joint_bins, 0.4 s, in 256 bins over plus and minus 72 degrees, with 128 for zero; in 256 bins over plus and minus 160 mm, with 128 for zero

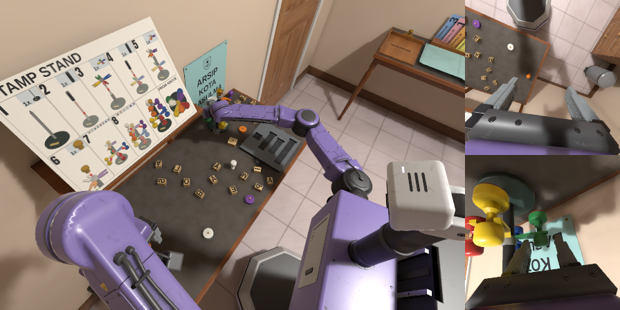R joints 95 49 82 69 -110 -78 94, 729 -457 880, 58 -49 -65, 64 76 0, 48. L joints 156 21 40 57 25 -147 78, 493 252 1196, 0 0 -100, 0 100 0, 94. Torso joints 597. Base. Camera 329 271 1673, 18 -55 -81, -91 -41 8

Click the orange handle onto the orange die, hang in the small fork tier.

127 136 131 155 129 134 118 130 128 128 128 127 128 128 128 255 128 128 128 128
